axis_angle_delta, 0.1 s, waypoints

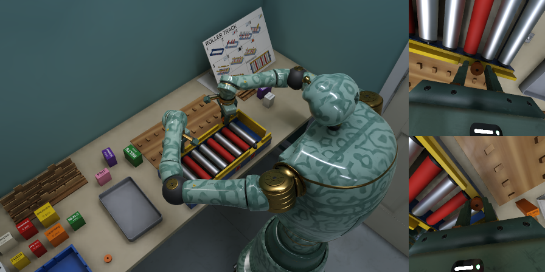R 524 -31 934, 1 0 -100, 91 -40 1, 26. L 525 245 930, 0 0 -100, -9 100 0, 37. Base. Camera -160 758 2134, 44 -43 -79, -68 -73 1

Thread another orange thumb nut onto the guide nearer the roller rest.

right position: 0.0 0.0 -0.2; rotation: 0.04 0.07 1.00 5.4; gripper: 3.5
left position: -0.1 0.0 0.1; rotation: 0.01 0.00 1.00 26.8
base: 0.0 0.0 0.0
